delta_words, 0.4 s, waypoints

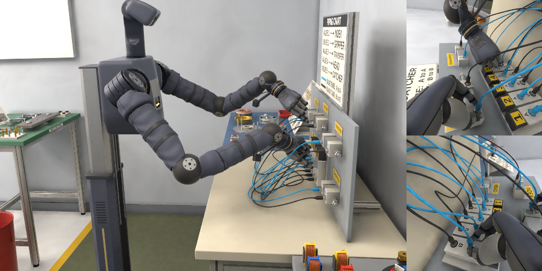R 364 482 1356, 72 68 -13, 17 0 99, 0, tips 13 36 124, 16 58 126, 7 44 66, -10 41 59, -22 40 53. L 381 344 1495, 74 67 -5, 7 0 100, 0, tips 13 -36 124, 16 -58 126, 7 -45 66, -10 -42 58, -22 -41 53. Base. Camera 604, -1 26 97, 100 3 0

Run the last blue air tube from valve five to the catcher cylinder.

R right 12 down 2 near 3t502520492i503481492m500501497r500502497l500501498 L right 11 down 2 near 1 close 1t502480493i503519492m500500498r500499498l500499498 B500500500
